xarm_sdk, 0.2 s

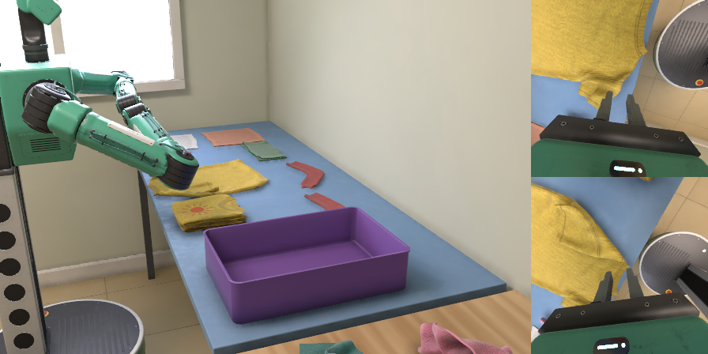R 383 -21 97, 22 0 -97, -80 -58 -18, 26. L 383 174 96, 25 1 -97, -97 -1 -25, 26. Base. Camera 166 -1900 740, 30 89 -34, 95 -32 -2
right.set_servo_cartesian([383.5, -20.7, 97.3, -169.3, -7.2, -55.3])
right.set_gripper_position(202)
left.set_servo_cartesian([383.2, 174.1, 96.1, -165.5, 0.4, -89.4])
left.set_gripper_position(200)
base.move(0.0, 0.0, 0.0)

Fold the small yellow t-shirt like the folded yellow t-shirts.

right.set_servo_cartesian([398.8, -39.1, 103.7, -170.1, -7.3, -52.7])
left.set_servo_cartesian([391.8, 168.5, 99.3, -166.6, 0.0, -88.9])
base.move(0.1, 0.0, 0.0)
